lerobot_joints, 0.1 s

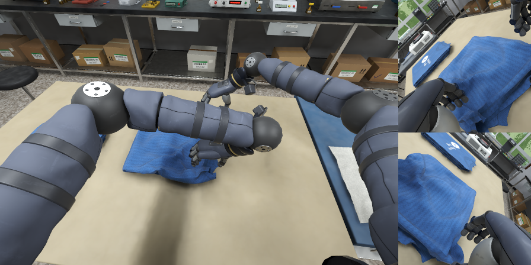R joints 82 34 -88 66 116 -60 -55, 636 -137 83, 1 4 -100, 23 97 4, 48, tips 15 16 125, 21 78 126, 4 78 126, -13 79 122, -28 80 109. L joints 91 -13 -102 89 78 -115 159, 416 -80 85, 2 3 -100, -51 -86 -4, 50, tips 15 -15 124, 22 -80 125, 4 -79 126, -13 -80 122, -28 -82 110. Torso joints 638. Base. Head -7 49. Camera 128 -10 546, 66 -8 -75, -12 -99 0
{"right_j1.pos": 82.2, "right_j2.pos": 34.1, "right_j3.pos": -87.6, "right_j4.pos": 65.7, "right_j5.pos": 116.1, "right_j6.pos": -59.9, "right_j7.pos": -54.9, "right_grip.pos": 50, "right_thumb_x.pos": 15.0, "right_thumb_y.pos": 15.7, "right_thumb_z.pos": 124.6, "right_index_x.pos": 20.7, "right_index_y.pos": 78.2, "right_index_z.pos": 125.6, "right_middle_x.pos": 3.7, "right_middle_y.pos": 78.3, "right_middle_z.pos": 125.5, "right_ring_x.pos": -12.7, "right_ring_y.pos": 78.9, "right_ring_z.pos": 121.5, "right_little_x.pos": -27.9, "right_little_y.pos": 80.2, "right_little_z.pos": 109.1, "left_j1.pos": 90.8, "left_j2.pos": -12.6, "left_j3.pos": -101.6, "left_j4.pos": 89.5, "left_j5.pos": 77.5, "left_j6.pos": -115.3, "left_j7.pos": 159.3, "left_grip.pos": 52, "left_thumb_x.pos": 14.8, "left_thumb_y.pos": -14.6, "left_thumb_z.pos": 124.4, "left_index_x.pos": 21.5, "left_index_y.pos": -79.7, "left_index_z.pos": 125.4, "left_middle_x.pos": 4.2, "left_middle_y.pos": -79.3, "left_middle_z.pos": 125.6, "left_ring_x.pos": -12.6, "left_ring_y.pos": -79.6, "left_ring_z.pos": 121.7, "left_little_x.pos": -27.5, "left_little_y.pos": -82.1, "left_little_z.pos": 109.5, "t1.pos": 637.7, "forward.pos": 0.0, "left.pos": 0.0, "turn_left.pos": 0.0, "pan.pos": -6.9, "tilt.pos": 48.7}

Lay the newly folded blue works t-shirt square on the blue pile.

{"right_j1.pos": 82.1, "right_j2.pos": 34.0, "right_j3.pos": -87.6, "right_j4.pos": 65.5, "right_j5.pos": 116.1, "right_j6.pos": -59.8, "right_j7.pos": -55.1, "right_grip.pos": 50, "right_thumb_x.pos": 15.1, "right_thumb_y.pos": 15.4, "right_thumb_z.pos": 124.6, "right_index_x.pos": 20.6, "right_index_y.pos": 78.2, "right_index_z.pos": 125.6, "right_middle_x.pos": 3.8, "right_middle_y.pos": 78.9, "right_middle_z.pos": 125.5, "right_ring_x.pos": -12.7, "right_ring_y.pos": 79.1, "right_ring_z.pos": 121.5, "right_little_x.pos": -27.9, "right_little_y.pos": 80.4, "right_little_z.pos": 109.1, "left_j1.pos": 90.9, "left_j2.pos": -13.7, "left_j3.pos": -101.9, "left_j4.pos": 87.4, "left_j5.pos": 80.5, "left_j6.pos": -115.8, "left_j7.pos": 163.0, "left_grip.pos": 52, "left_thumb_x.pos": 14.9, "left_thumb_y.pos": -15.0, "left_thumb_z.pos": 124.3, "left_index_x.pos": 21.5, "left_index_y.pos": -78.9, "left_index_z.pos": 125.3, "left_middle_x.pos": 4.3, "left_middle_y.pos": -78.6, "left_middle_z.pos": 125.5, "left_ring_x.pos": -12.6, "left_ring_y.pos": -79.0, "left_ring_z.pos": 121.6, "left_little_x.pos": -27.4, "left_little_y.pos": -82.1, "left_little_z.pos": 109.5, "t1.pos": 638.5, "forward.pos": 0.0, "left.pos": 0.0, "turn_left.pos": 0.0, "pan.pos": -6.8, "tilt.pos": 48.7}
